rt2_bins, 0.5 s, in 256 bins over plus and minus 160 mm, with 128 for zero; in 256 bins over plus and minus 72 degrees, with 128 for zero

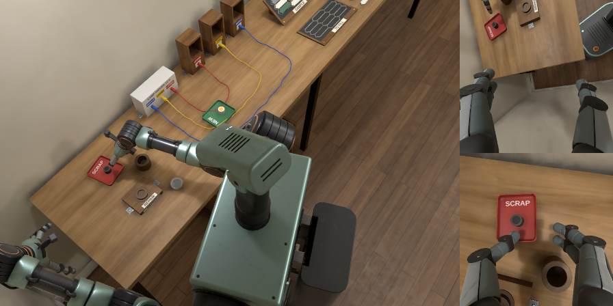R 672 -324 75, 49 -3 -87, -14 -99 -4, 54, tips 0 -36 146, 12 34 147, -12 35 147. L 616 99 252, 3 -43 -90, -77 57 -30, 126, tips 0 75 145, 12 -74 147, -12 -74 147. Base. Camera -25 295 1368, 19 -49 -85, -96 -28 -5

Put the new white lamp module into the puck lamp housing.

0 67 59 134 134 140 117 146 128 128 128 128 128 128 128 128 128 128 128 128 128 128 128 0 128 128 128 128 128 128 128 128 128 128 128 128
